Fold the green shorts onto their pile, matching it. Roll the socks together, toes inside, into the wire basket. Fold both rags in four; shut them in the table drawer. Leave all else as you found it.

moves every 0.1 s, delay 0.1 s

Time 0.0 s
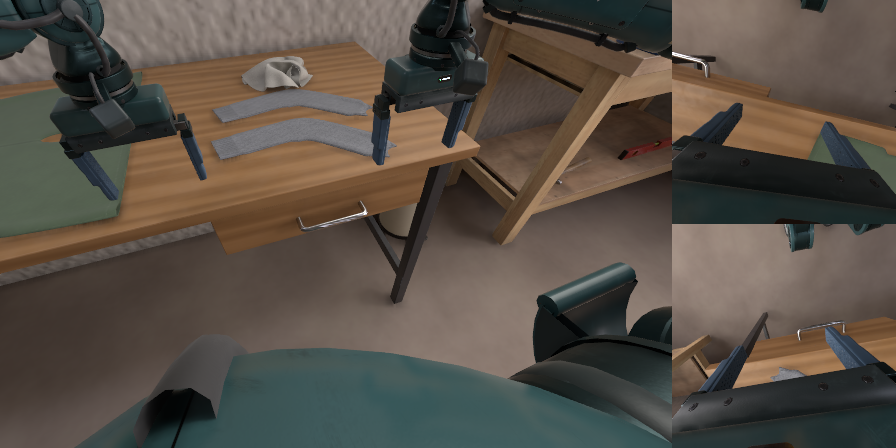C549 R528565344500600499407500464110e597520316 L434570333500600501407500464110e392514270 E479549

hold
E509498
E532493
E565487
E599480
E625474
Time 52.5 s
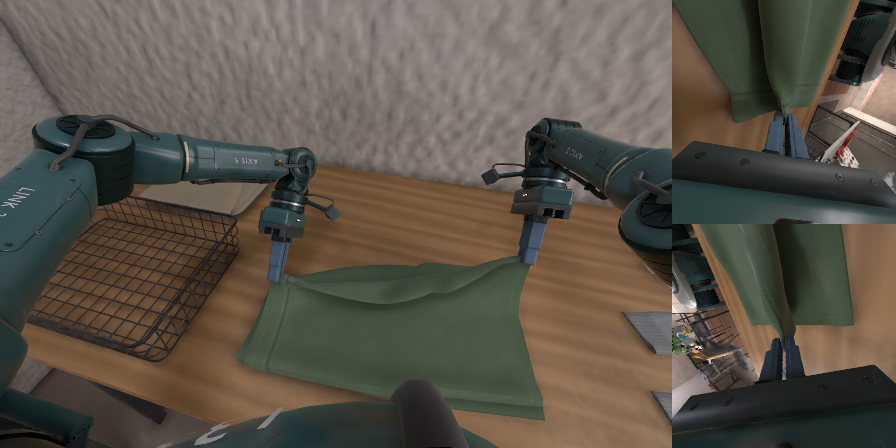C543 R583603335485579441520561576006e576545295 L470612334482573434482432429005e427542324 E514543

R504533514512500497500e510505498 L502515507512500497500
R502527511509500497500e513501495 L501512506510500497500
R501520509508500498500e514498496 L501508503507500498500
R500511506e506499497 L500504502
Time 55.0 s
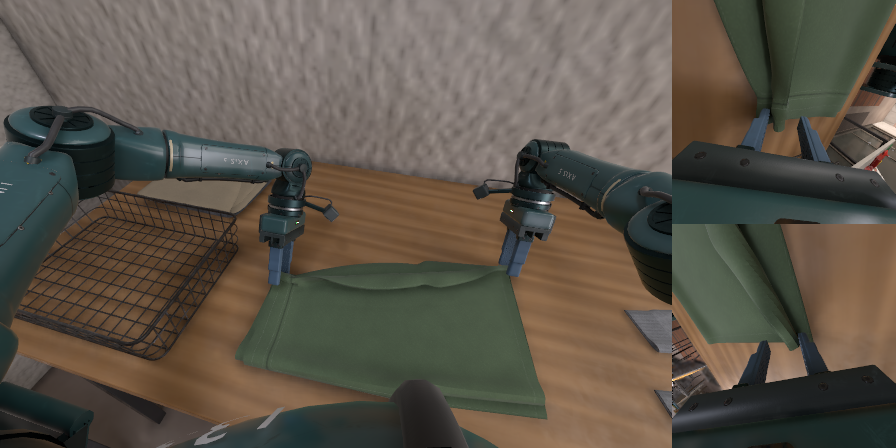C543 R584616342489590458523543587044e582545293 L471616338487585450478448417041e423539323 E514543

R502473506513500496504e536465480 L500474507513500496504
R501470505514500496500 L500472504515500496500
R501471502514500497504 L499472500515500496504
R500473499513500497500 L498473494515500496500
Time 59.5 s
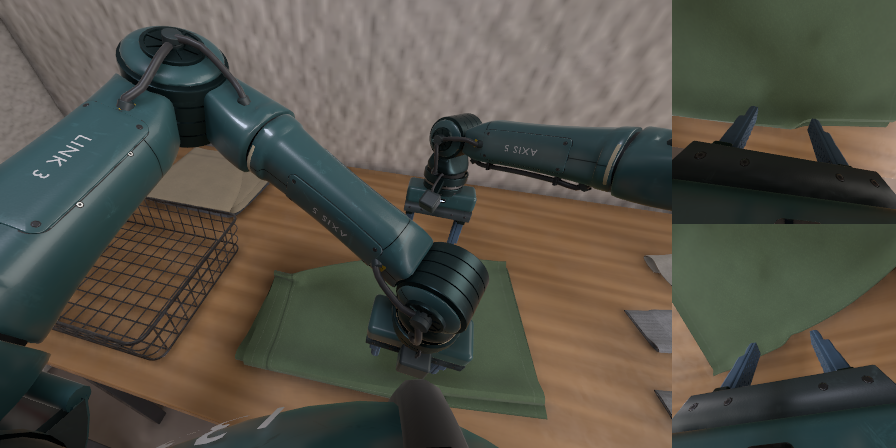C543 R542606348496599485404501529071e582532293 L525606295503599514596501471071e463522323 E514543

hold
R500500500500500500500
hold
hold
hold
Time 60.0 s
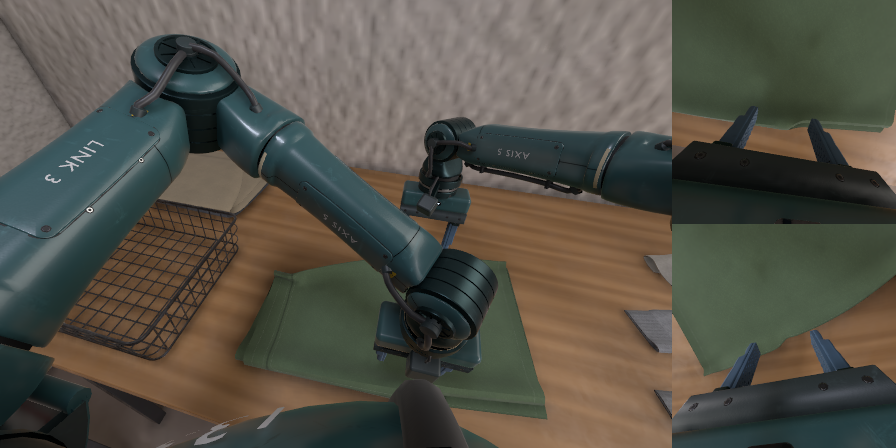C543 R540607348496599485403500525071e581533294 L526607295504599514597500475071e464523323 E514543

R500502499 L500502501
R500505498 L500505501
R500506498 L500506501
R500506498e499497500 L500506501
R499505498e499498500 L500505501501500500500e503499499
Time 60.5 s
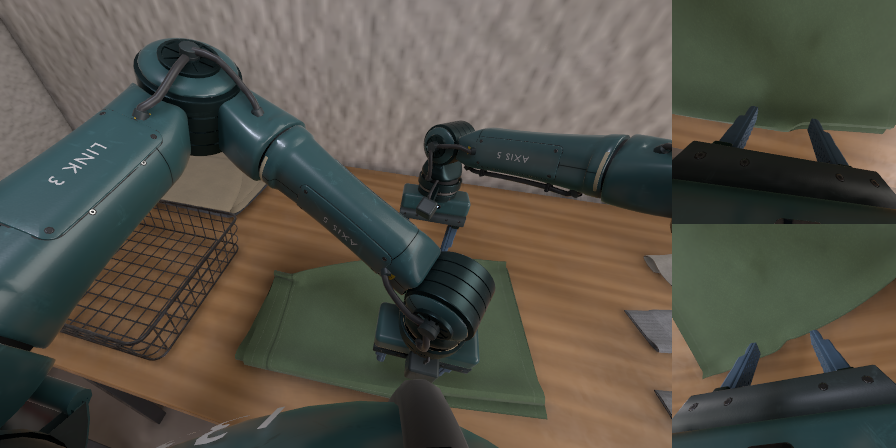C543 R540609347496599485403500525071e581534294 L526609295504599514597500475071e464524323 E514543

R499505498 L500505500
R500505498 L500505500
R500506498 L500506500
R499506498500500499500 L500506501
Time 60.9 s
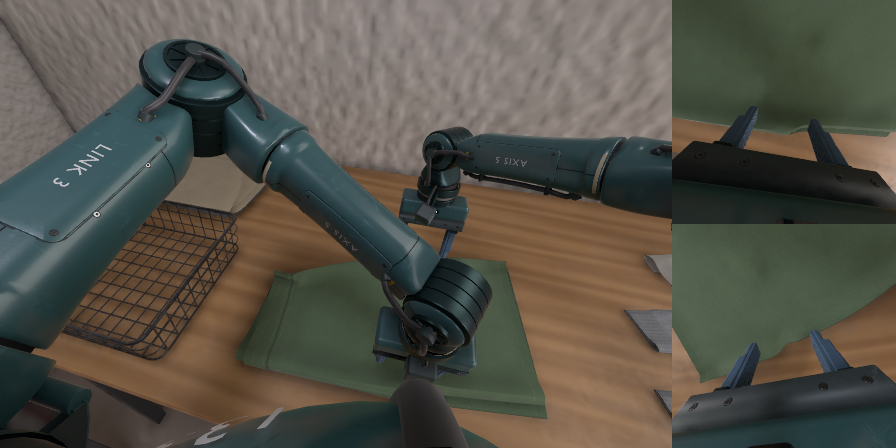C543 R540611347496599485403500525071e581534294 L526611295504599515597500474071e465525323 E514543

R499506498 L500506501
R500506499 L500506501
R500506499 L500506500
R500506500 L501506500
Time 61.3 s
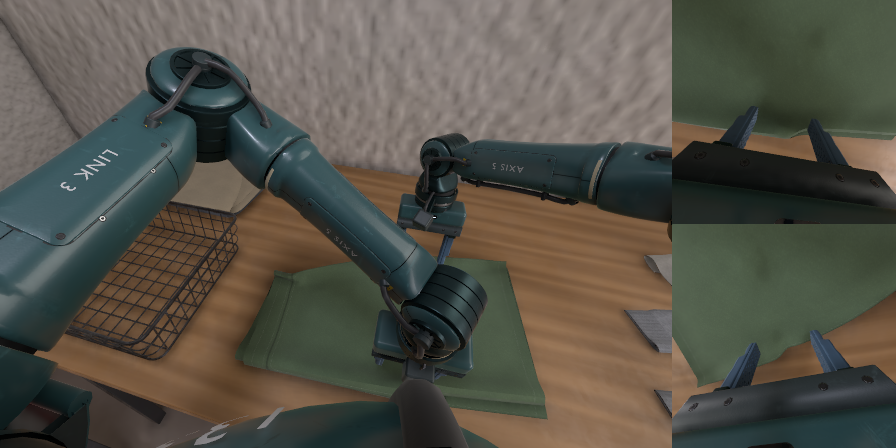C543 R540613346497599485403500525071e581535294 L526613296504599515597500474071e466526323 E514543

R500506500 L501506500
R501506500 L500506500
R500506500 L500506500
R500506500 L500506500
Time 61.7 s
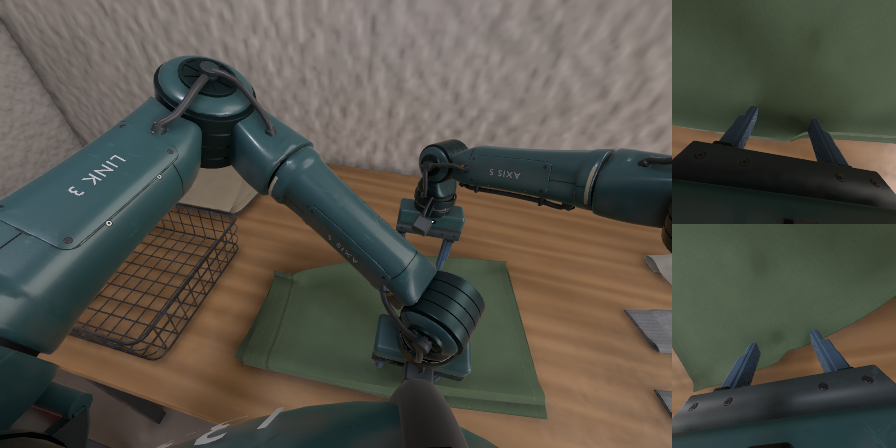C543 R540616346497599485403501525071e581536294 L527616296504599515597500474071e467528323 E514543

R500506500 L500506500
R500506500 L500505500
R500506500 L500505500
R500506500 L500506500
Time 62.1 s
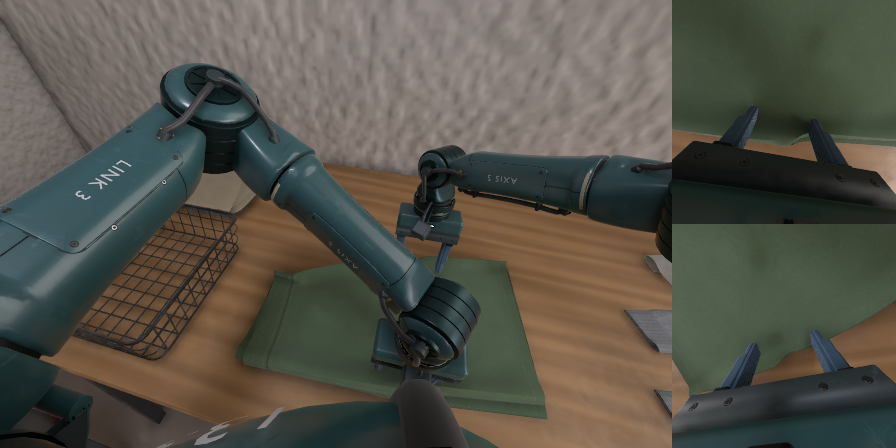C543 R540619346497599485403500525071e580538294 L527618296504599515597500474071e467529323 E514543

R500505500 L500506500
R500505500 L500506500500500500497
R500506500 L500506500
R500507500 L500506500
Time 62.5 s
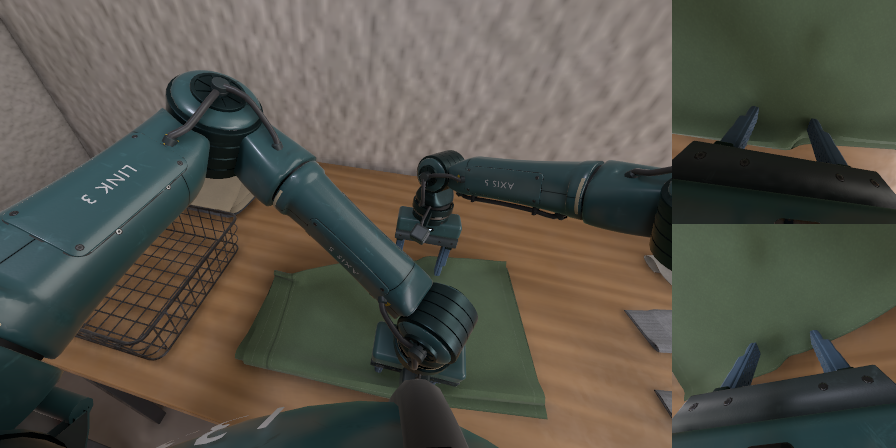C543 R540621346497599485403500525071e580539294 L527621296504599515597500475068e468531323 E514543

R500498500500500500497 L500499500
R500495500500500500496
hold
L499501500500500500503
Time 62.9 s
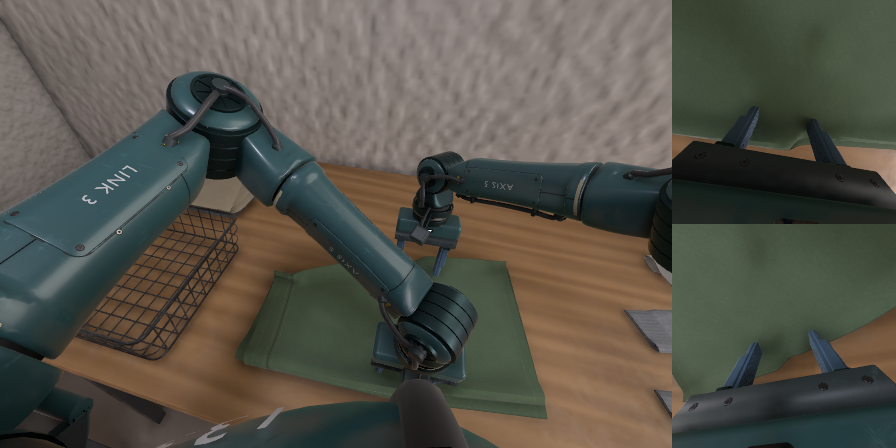C543 R540621346497599486403501525067e580539294 L527621296504599515597500475068e467531323 E514543

hold
hold
R500500500500500500503 L500501500500500500497
R500501500
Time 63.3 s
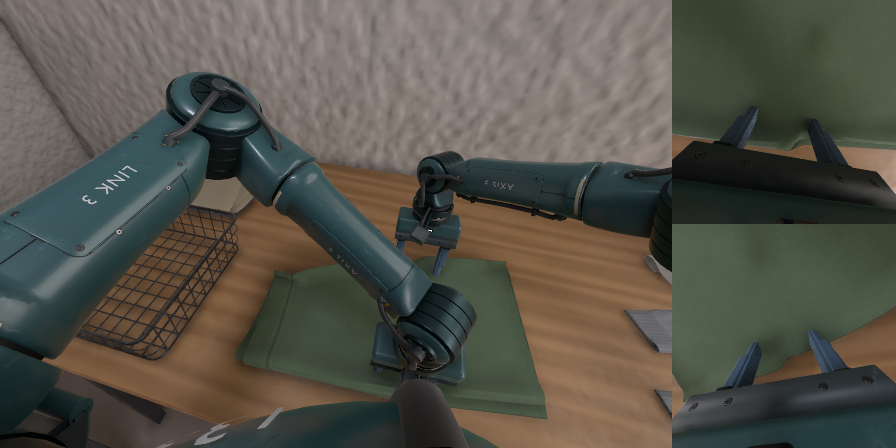C543 R540621346497599485403500525067e580539294 L527621296504599515597500475070e467531323 E514543

R500502500
R499504500 L500502500
R499504500 L500503500
R500504500
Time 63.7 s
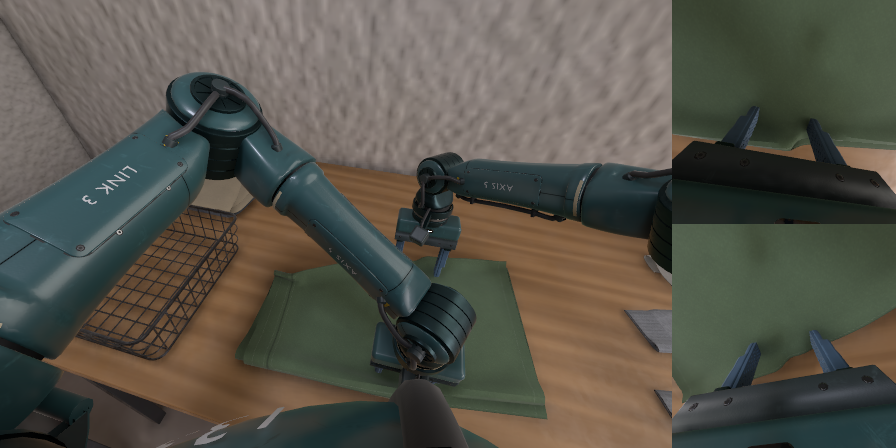C543 R540622346497599485403500525070e580540294 L527621296504599515597500475068e467531323 E514543

R500504500 L500503500500500500503
R500505499500500500490 L500503500500500500494
R500504499500500500490
hold
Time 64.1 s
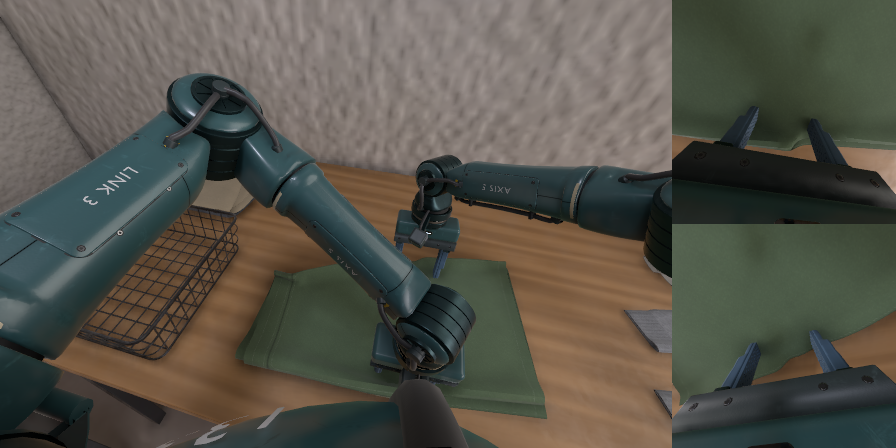C543 R540623346497599486403501525068e580540295 L527621296504599515597500475065e467532323 E514543

R500504500500500500503
R500504500500500501494 L500503501500500501492
R500504499500500501490
R500504499500500500496
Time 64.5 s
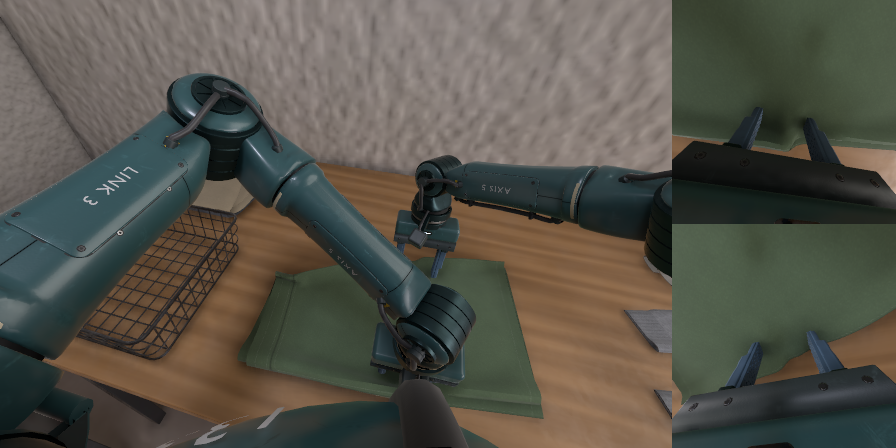C543 R540623346497599486403501525059e580540294 L527621296504599515597500475055e468532323 E514543

hold
R500504500499500500493 L499503500500500500492
R500504500499500501500
hold
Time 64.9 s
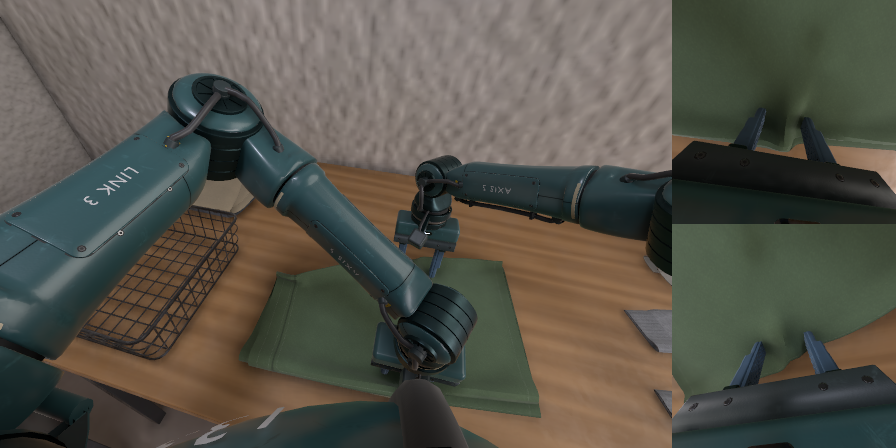C543 R540622346497599486403501525053e580540295 L527621296504599515597500475047e468532323 E514543

hold
R500504499500500500492 L500503501500500500493
hold
hold
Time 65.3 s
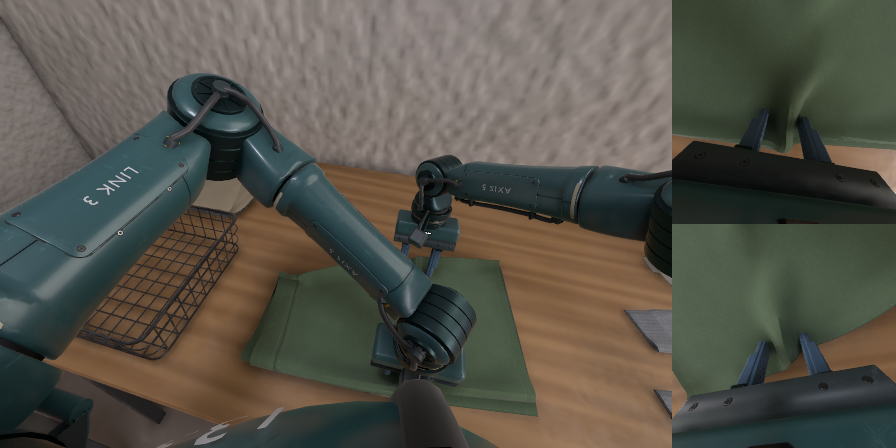C543 R540622346497599486403500526040e580540294 L527621296504599515597500475040e467532323 E514543

hold
R501504499499500500493 L499504500500500501493
hold
L499503500
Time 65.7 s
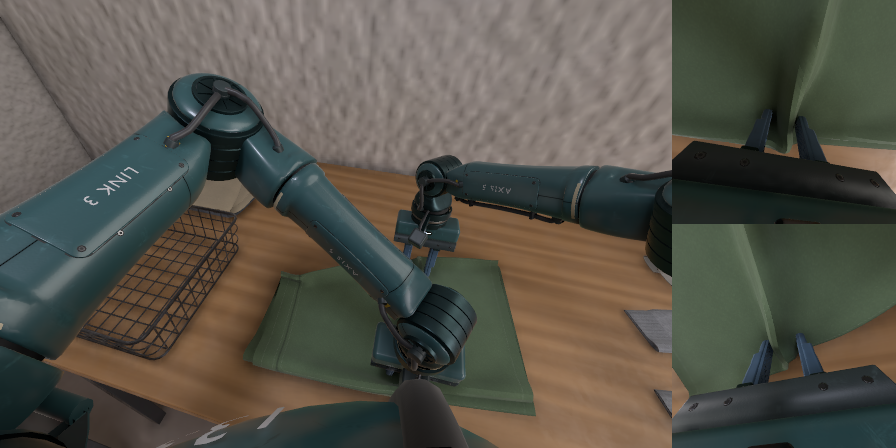C543 R540622346497599486403501526034e580540294 L527621296504599515597500475034e468532323 E514543

hold
R500504500500500500492 L499503500500500500492
hold
L500504500
hold
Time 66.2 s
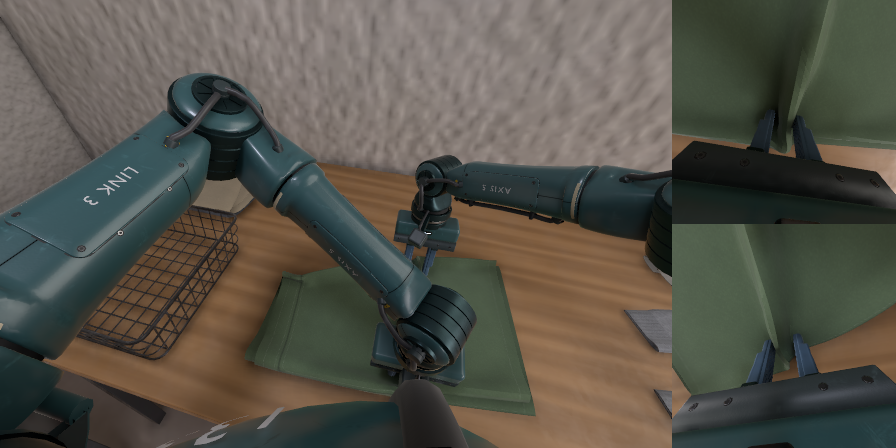C543 R540622346497599486403501526027e580540295 L527621296504599515597500475027e468532323 E514543

R501504500500500501492 L500503500499500500492
hold
R501504499499500500500
hold
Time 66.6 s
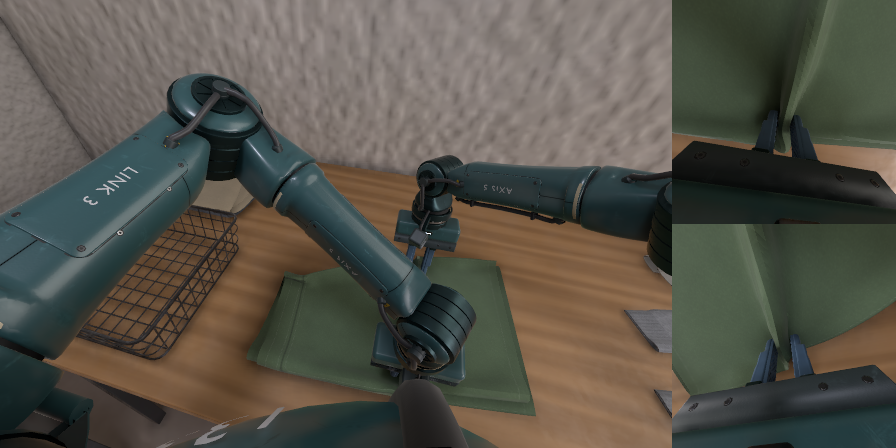C543 R540622346496599486403500526020e580540294 L527621296504599515597500475019e467532323 E514543

R501504500499500500492 L499504500500500501493
R501504500500500500500
L499503500
hold
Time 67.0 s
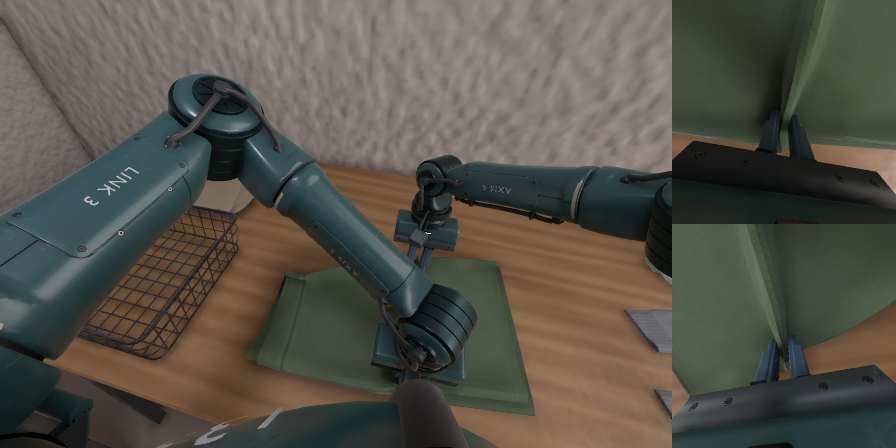C543 R539622346496599486403500525014e580540294 L527621296504599515597500475014e468532323 E514543

R502504500499500499494 L499504501500500500493
hold
R502505500500500500500 L499503500
hold
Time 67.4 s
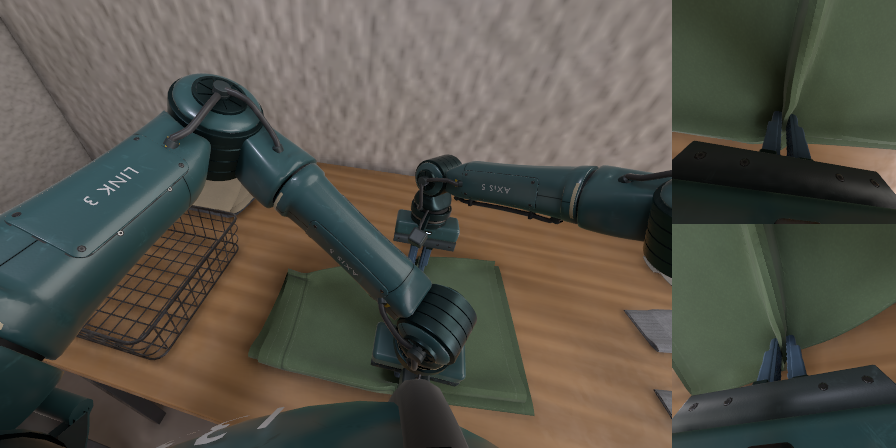C543 R539622346497599486403500525009e579540295 L527621296504599515597500475008e468532323 E514543

R502504500500500500495 L499504500
R502504500500500499495
hold
R502504501
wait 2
L499503500
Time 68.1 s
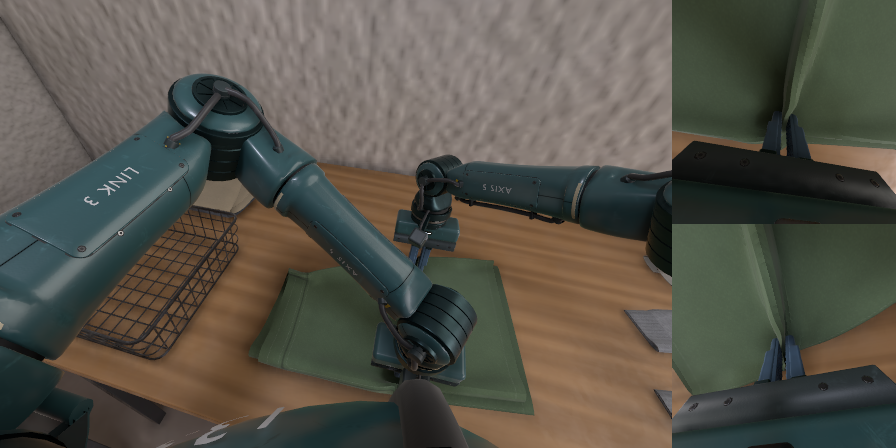C543 R539622346496599486403500525007e580540294 L527621296504599515597500475008e468532323 E514543

hold
hold
L499504500
hold
hold
hold
hold
hold
L499503500
hold
L499504500
hold
hold
hold
hold
L499503500
hold
hold
L499504500
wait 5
L499503500
hold
L499504500
hold
hold
hold
hold
L499503500
hold
L499504500
hold
hold
hold
hold
L499503500
hold
L499504500
hold
hold
hold
hold
L499503500
hold
hold
L499504500
hold
hold
R502499501 L499498500
R502492500 L499491500
R502482501 L499483500
R502475501 L500476500
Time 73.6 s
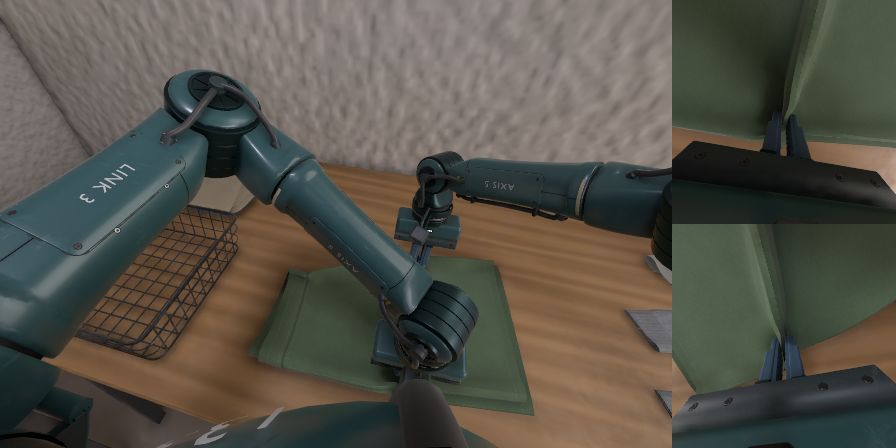C543 R540620345497599486403500525006e580539294 L527619296504599515597500475008e467531323 E514543

R501471500 L500473500
R500471500 L500473499
R500471500 L500473499499500500500
R501472500 L499473500
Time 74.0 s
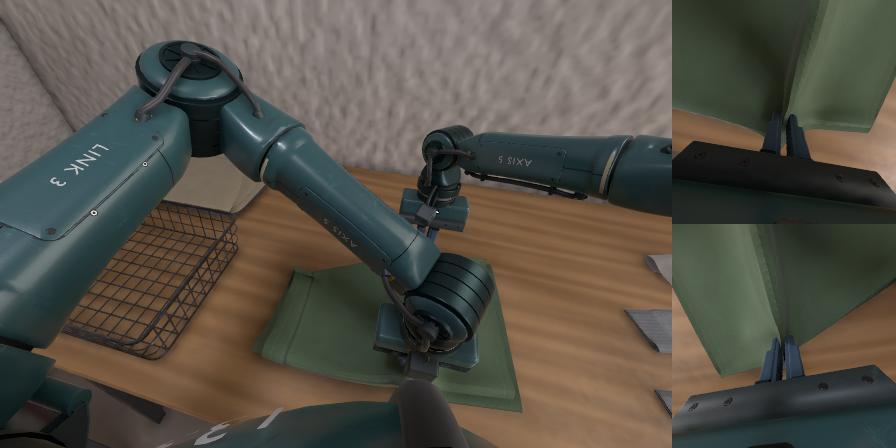C543 R540608345497599486403500525006e582533293 L527607296504599515597500475008e464525323 E514543

R501472500 L499473500
R500472500 L500474500
R500477500 L500478499
R500484500 L500484499
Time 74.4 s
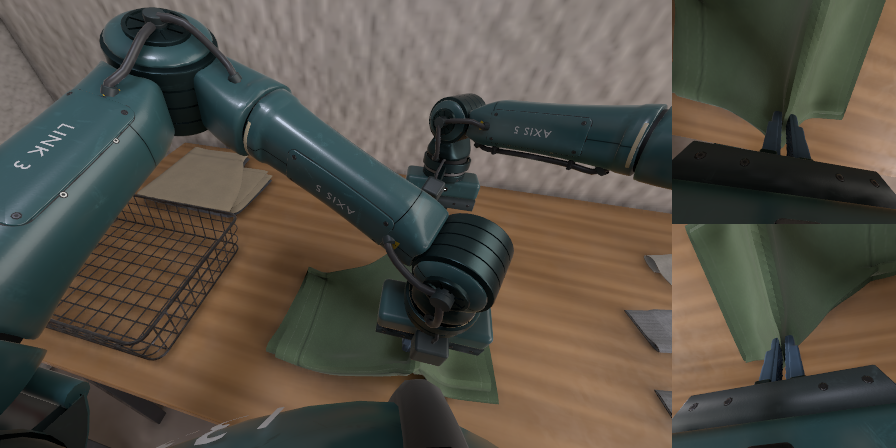C543 R540596345497599486403500525006e584527292 L526596296504599514597500475008e461519322 E514543

R500492501 L500492500
hold
hold
hold
hold
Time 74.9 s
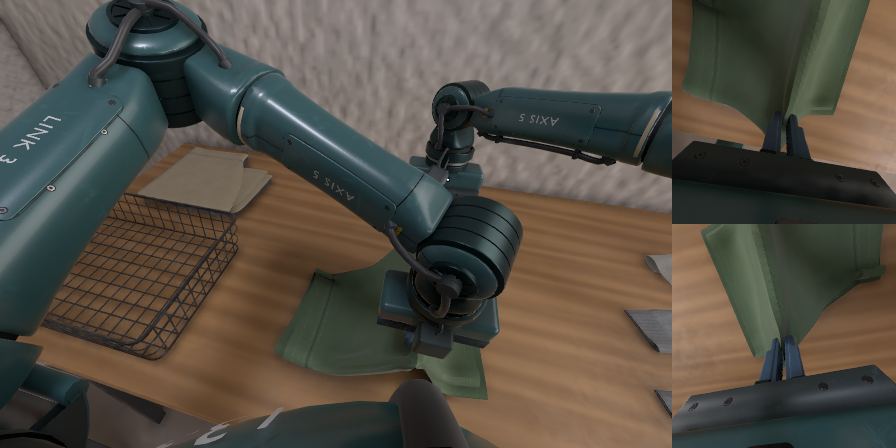C543 R540593346497599486403500525006e584525292 L526593296504599514597500475008e460516322 E514543

R500492500 L501492499e500493498
R499482500499500500500 L501482499e499487496
R499470500 L501470499
R499463500 L500464499
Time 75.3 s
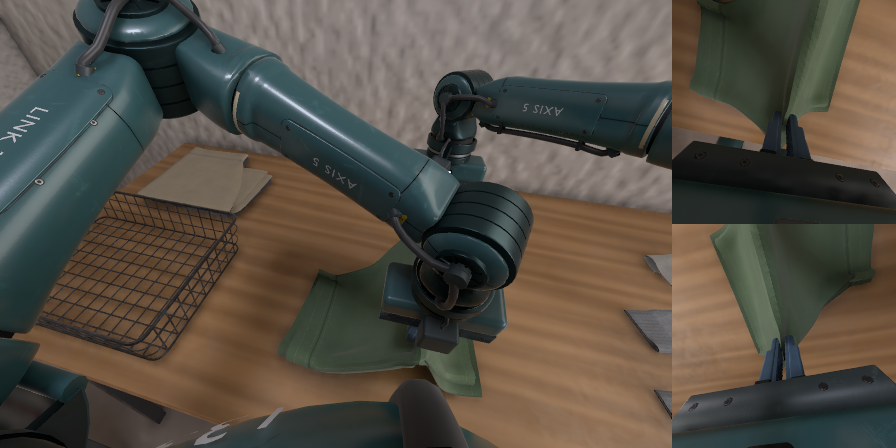C543 R540589346497599485403501525006e583523292 L527588295504599514597500475008e460514321 E514543

R500459500e497478495 L501460500500500501500
R500459500500501501500 L500459500
R501459501500503500500 L499459501500502500500
R502459502500505500500 L496460503499505500500
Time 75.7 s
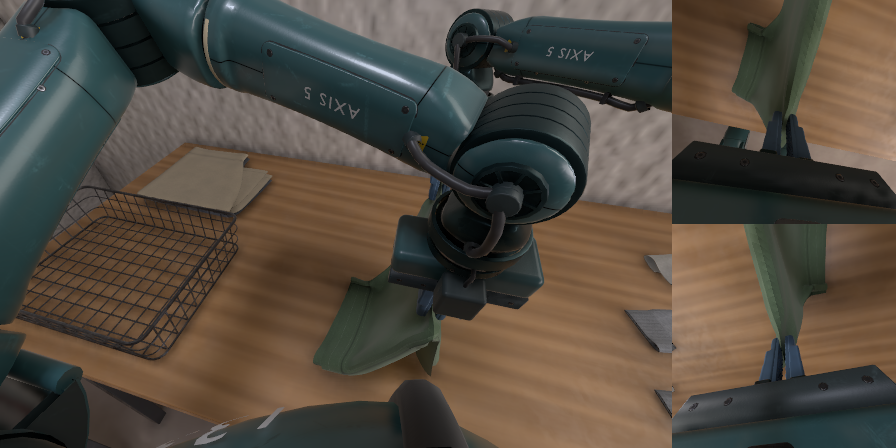C543 R540572346496599485404500526006e582515290 L527571296503599514597501474008e457506319 E514543

R503460503500506500500 L493461506499506500500
R505463503500507500500 L491463508500507500500
R505470504501509501500 L489470510501509501500
R505478504501512502500 L488478511501512503500
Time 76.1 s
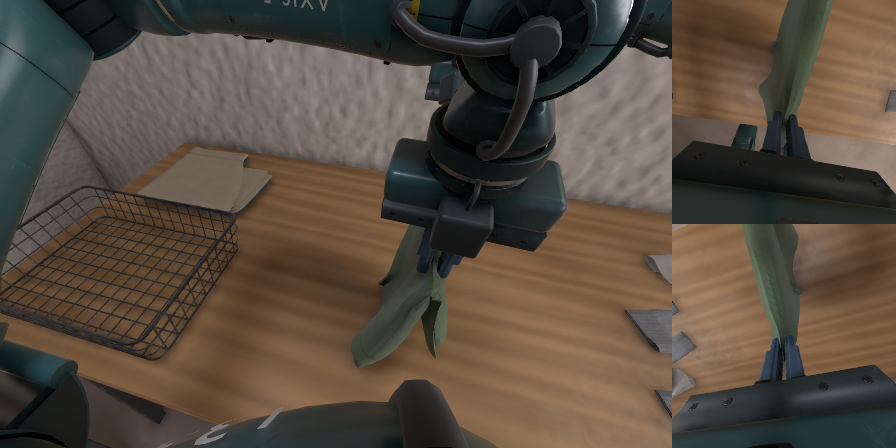C543 R541555347494599485406500535006e580509288 L524555298505599514594500465008e451501317 E514543

R507484505502513502500 L488484514501513503500
R508487505502513503500 L487487516501513503500
R507488505502513503500 L485488518502513503500
R507489506502513503500 L484489519502513503500
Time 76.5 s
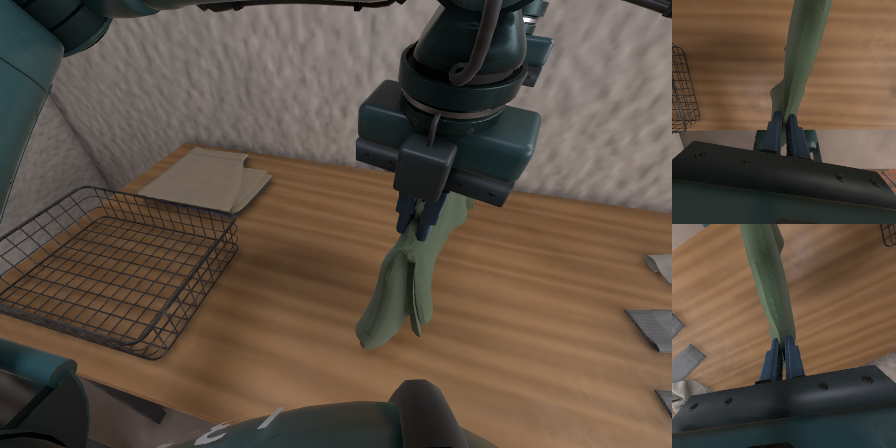C543 R544549349488599489415495552006e581506287 L518549304504599515586504449008e445500317 E514543

R506490506502513503500 L484491519502513503500
R504492506502514503500 L484492520502513503500
R502493506503513503500e505494495 L485493520503513503500
R501494506504512503500 L486494521503512504500
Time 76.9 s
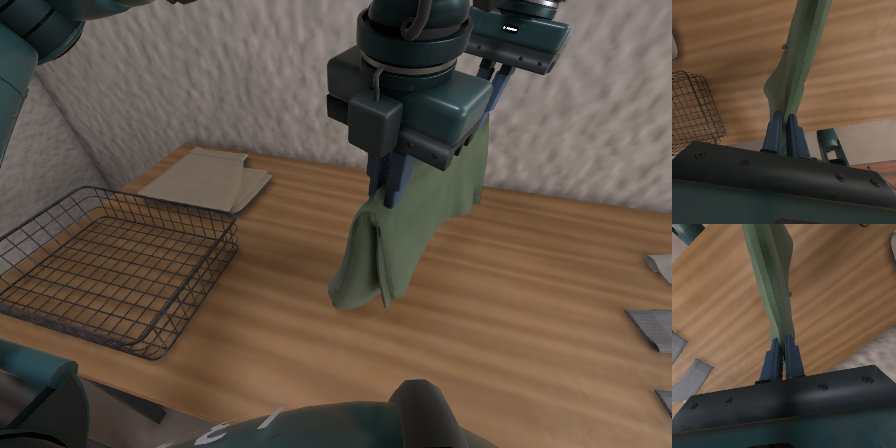C543 R546545352483598495427490567006e583505285 L512545313503598517574510434008e437502318 E514543

R501494506505512503500 L486494521504512504500
R500495507505513503500 L485495522505512504500
R499495507505513504500 L485495523505512504500
R499496506505512504500 L486496524505512504500
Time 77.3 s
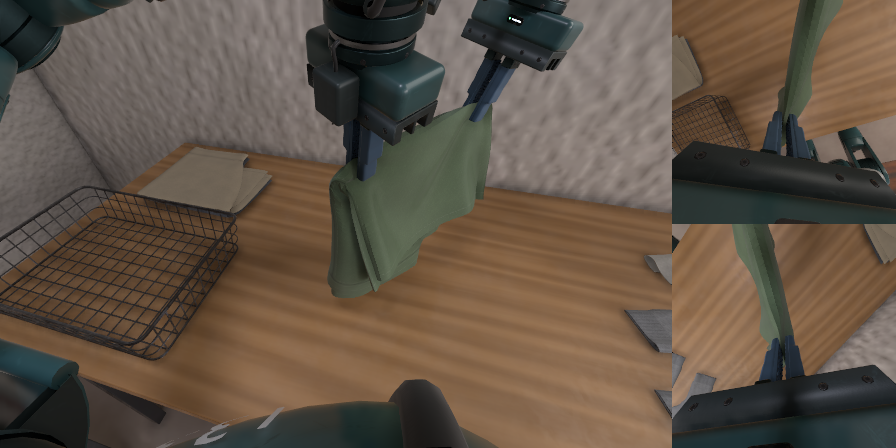C543 R546543354478597505440483578006e586503283 L506543322501597523560518422008e432504318 E514543

R500496506505512503500 L487496525505512503500
R500496507505512503500 L488496525505512503500
R499497507505512503500 L488497525505512504500
R500498507506512503500 L489498525505512504500
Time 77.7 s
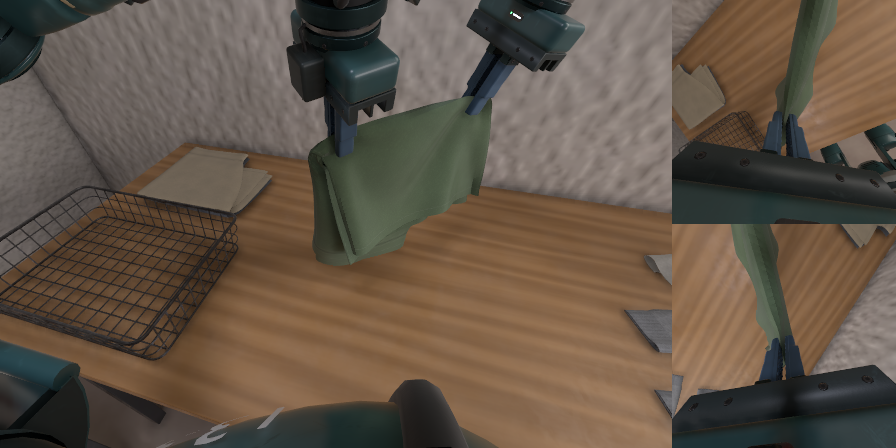C543 R546541357475596516455474586006e590502281 L500541333501595530545526415008e426506318 E514543

R500498507507512503500 L491498526506512503500
R501498508507512502500 L492498527507512502500e487502497
R500498509507512501500 L493498528507511501500
R500498509507511501500 L493498528507511501500
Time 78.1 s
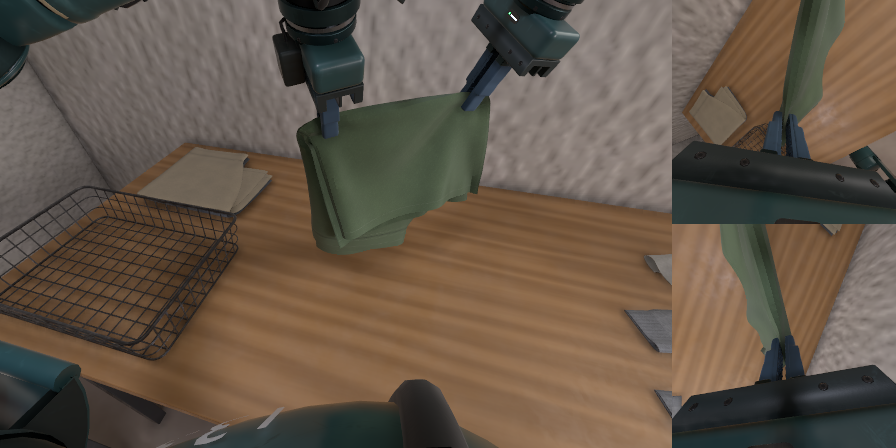C543 R546541360476593529472465589006e593501278 L497541344504592538528535411007e422508317 E514543

R500498509507511502500 L494499529507511502500
R500498509507512502500 L495499529508511502500
R500498509508512501500 L496498529508512501500
R499498508508512501500e499491494 L497498529507512501500
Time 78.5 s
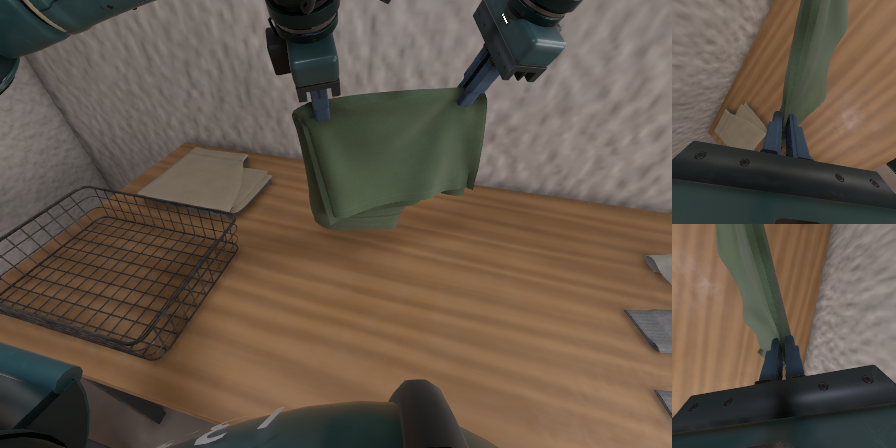C543 R545540364480589541487456589006e594499276 L494540356508588546513545412007e418510317 E514543

R499499508507512501500e497490495 L497498529507511501500
R500499508507511500500e496491496 L499499528507511500500
R499499508507511500500e494491497 L499499528507511499500
R499499508507512499500 L500499529507512499500
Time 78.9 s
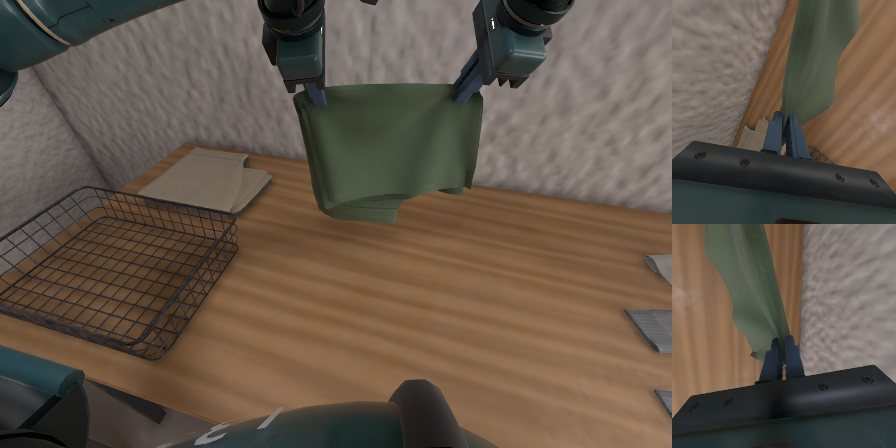C543 R545540368487584553502446584006e593496274 L493540368516584552498553415007e415513317 E514543

R498499507507512499500 L501499528508512498500
R498499507507512498500 L501499528508511498500
R498500507507512498500 L501499527507511498500
R498500507507512498500 L502499528507512498500
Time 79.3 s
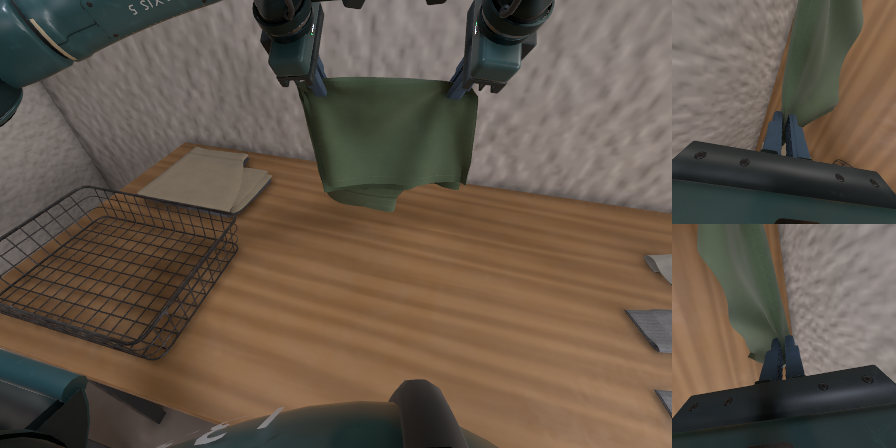C543 R544540371499578563514438577006e589492274 L494540380527578557486562423007e413517317 E514543

R497499507507512499500 L503500528507512498500
R497499506507511499500 L503499526507511498500
R498500505506509499500 L503499521506509499500
R498500503505507499500 L503499515505507499500
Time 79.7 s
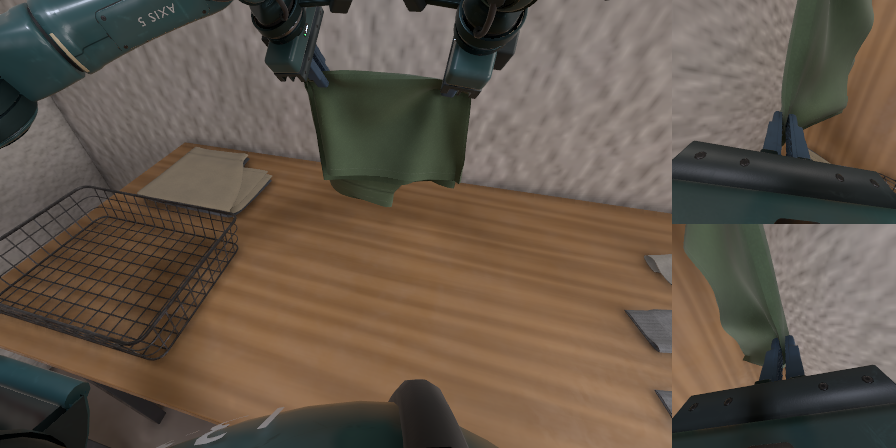C543 R543540374510571569525431568006e582488275 L494540391538572559475569432007e413521318 E514543

L502499508
R499499500501502500500 L500499503
hold
hold
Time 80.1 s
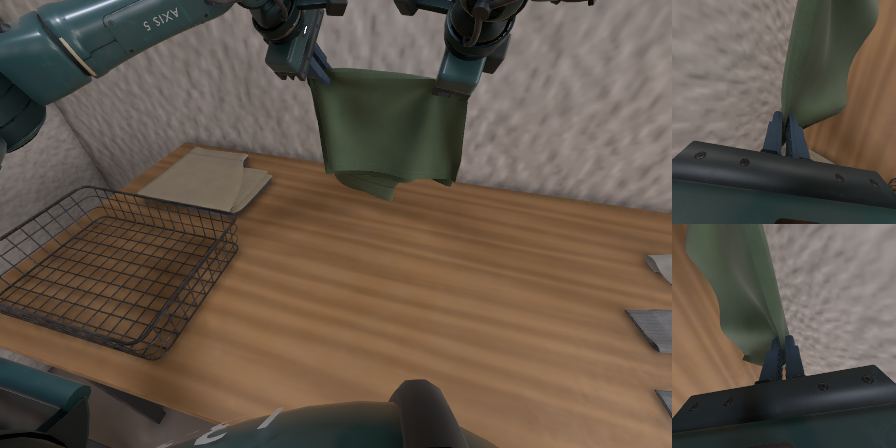C543 R543540374514569571528429564006e579487275 L495540395541570559472571435007e414523319 E514543

hold
hold
hold
hold
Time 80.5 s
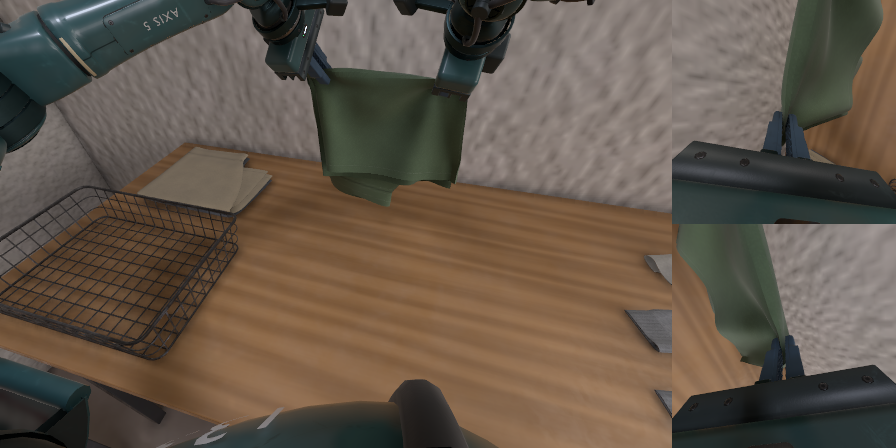C543 R543540374514569571528429564006e579487275 L495540395541570559472571435007e414523319 E514543

hold
hold
hold
hold
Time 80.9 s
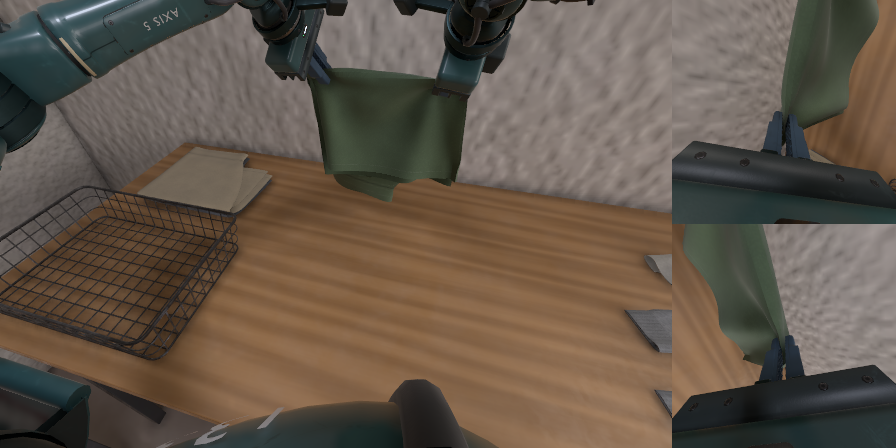C543 R543540374514569571528429564006e579487275 L495540395541570559472571435007e414523319 E514543

hold
hold
hold
hold
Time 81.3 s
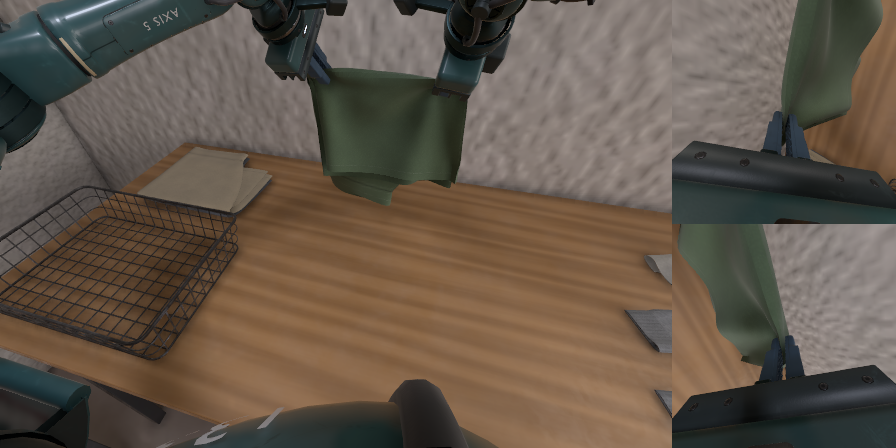C543 R543540374514569571528429564006e579487275 L495540395541570559473571435007e414523319 E514543

hold
hold
hold
hold
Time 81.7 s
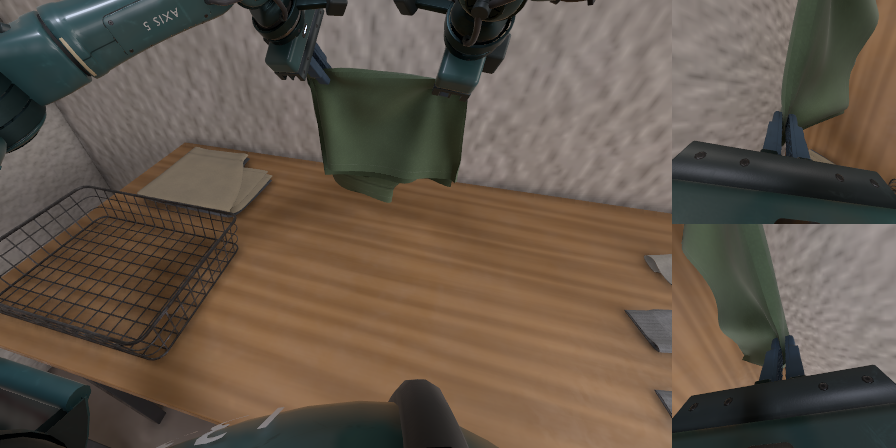C543 R543540374514569571528429564006e579487275 L495540395541570559473571435007e414523319 E514543

hold
hold
hold
hold
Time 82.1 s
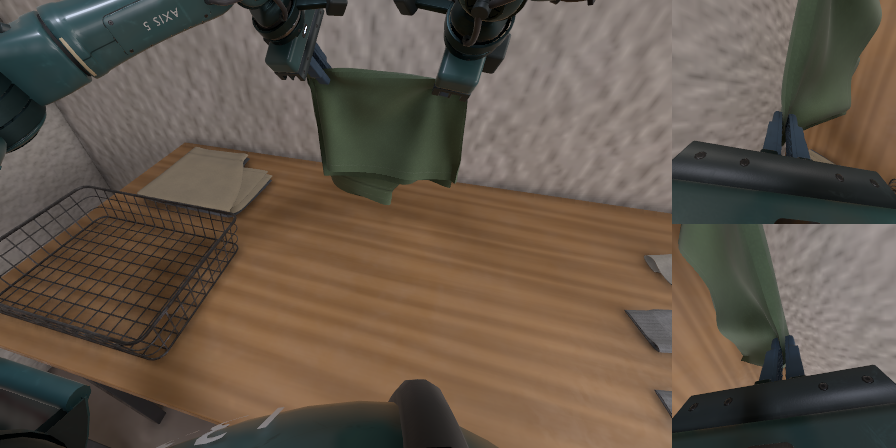C543 R543540374514569571528429564006e579487275 L495540395541570559473571435007e414523319 E514543

hold
hold
hold
hold
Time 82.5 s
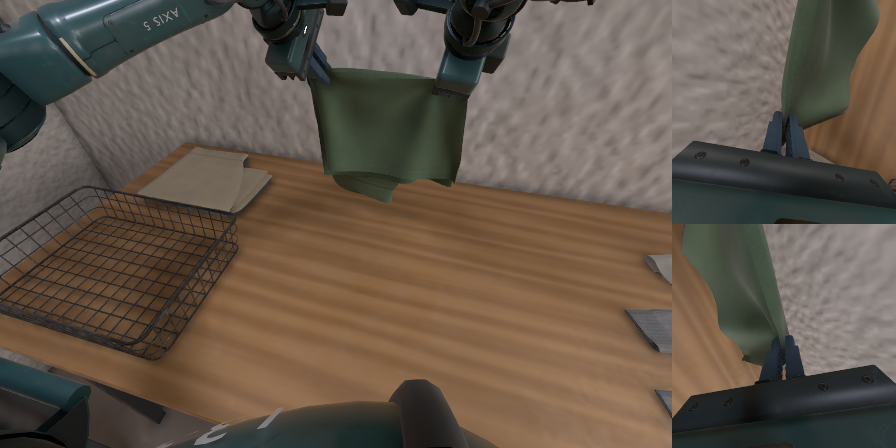C543 R543540374514569571528429564006e579487275 L495540395541570559473571435007e414523319 E514543

hold
hold
hold
hold
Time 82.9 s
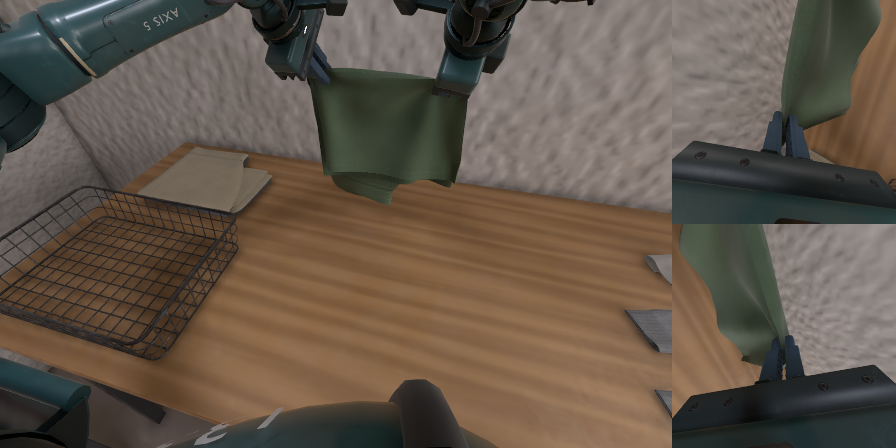C543 R543540374514569571528429564006e579487275 L495540395541570559472571435007e414523319 E514543

hold
hold
hold
hold
